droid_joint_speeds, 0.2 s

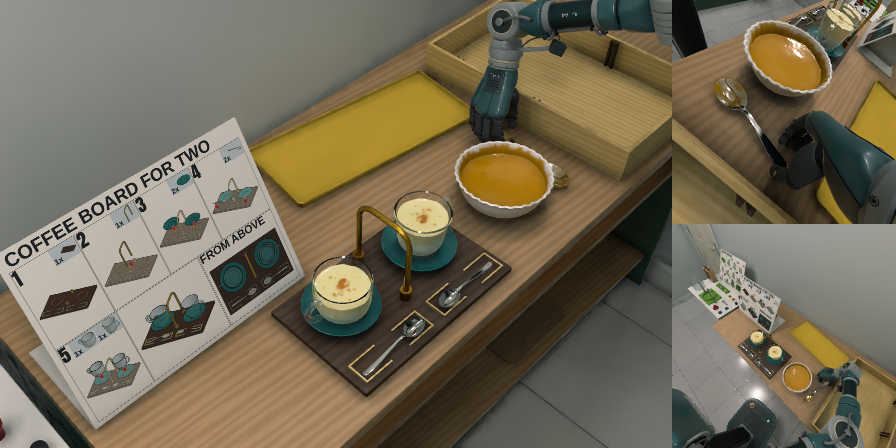R joints 70 41 -97 47 -63 75 87, 552 -311 21, -16 -24 -96, -10 97 -23, 35, tips 15 22 124, 21 71 125, 4 72 125, -12 72 121, -28 74 109. Torso joints 816. Base. Camera 3 883 1090, 44 -53 -72, -77 -64 -1

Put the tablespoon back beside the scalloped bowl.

[0.12, 0.10, 0.00, 0.19, -0.03, 0.06, 0.12, 0.61, 0.000, 0.000, 0.000, 0.000, 0.000, 0.000, 0.000, 0.000, 0.000, -0.005, 0.002, 0.000, 0.000, 0.000, 0.000, 0.000, 0.000, 0.000, 0.00]
